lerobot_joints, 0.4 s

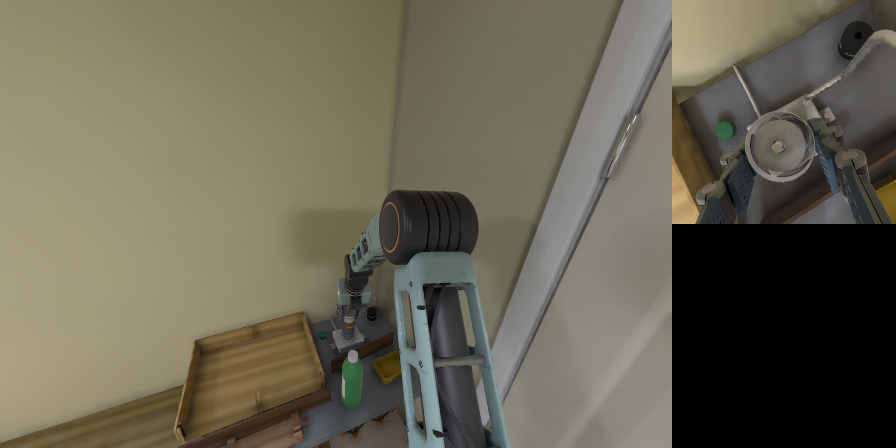R joints 8 32 7 104 -7 25 5, 611 -21 138, 33 0 -94, -4 -100 -1, 49. Torso joints 442. Base. Camera 15 121 740, 91 -14 -38, -15 -99 0
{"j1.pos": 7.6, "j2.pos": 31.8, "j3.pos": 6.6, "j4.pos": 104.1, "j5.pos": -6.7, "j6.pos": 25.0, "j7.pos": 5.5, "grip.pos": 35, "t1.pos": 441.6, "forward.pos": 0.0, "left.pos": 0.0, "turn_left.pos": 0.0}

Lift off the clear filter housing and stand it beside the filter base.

{"j1.pos": 6.5, "j2.pos": 29.6, "j3.pos": 5.9, "j4.pos": 104.6, "j5.pos": -7.4, "j6.pos": 25.0, "j7.pos": 6.4, "grip.pos": 29, "t1.pos": 442.4, "forward.pos": -0.1, "left.pos": 0.0, "turn_left.pos": 0.0}
